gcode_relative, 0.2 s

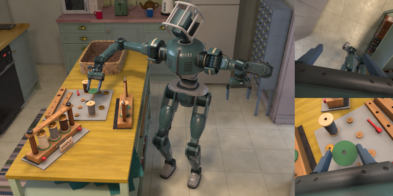R 441 -503 120, 65 12 -75, 17 -99 -1, 68. L 289 441 219, 0 1 -100, 48 -87 -1, 110. Base. Camera 1911 735 1179, -75 -41 -52, -47 88 -3

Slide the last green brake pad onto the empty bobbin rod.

T1 G91 G1 X-1.4 Y12.4 Z7.1 A0.0 B0.0 C7.8 S49.6
